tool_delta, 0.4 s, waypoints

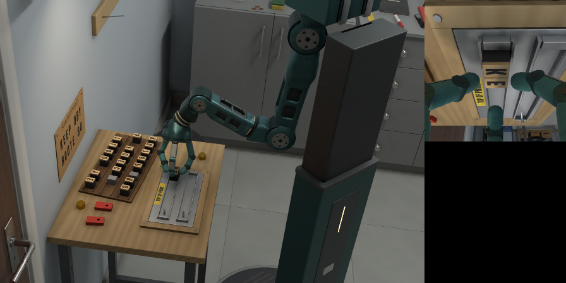R -38 1188 1493, -6 90 -44, 80 -22 -55, 39, tips 0 -28 152, 24 14 152, -24 14 152. Base. Camera 1239, 4 58 81, 100 -7 0

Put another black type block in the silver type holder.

R469454479501500504501t500500500i500500500m500500500 B500500500
